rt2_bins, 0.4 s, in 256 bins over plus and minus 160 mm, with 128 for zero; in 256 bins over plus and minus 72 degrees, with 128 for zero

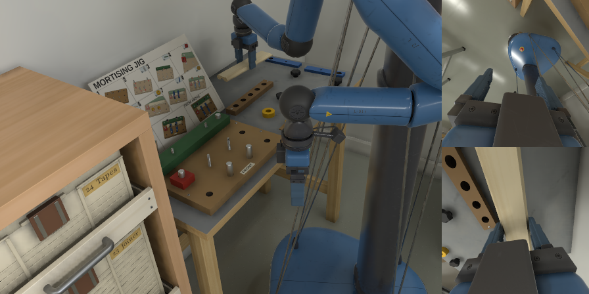R 340 -545 885, 0 -1 -100, 80 -60 0, 55. L 139 216 925, 0 0 -100, 0 -100 0, 94. Base. Camera 137 976 1596, 18 -79 -58, -98 -15 -11

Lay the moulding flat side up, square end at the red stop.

0 111 215 157 128 128 131 132 128 128 128 128 128 128 0 128 128 128
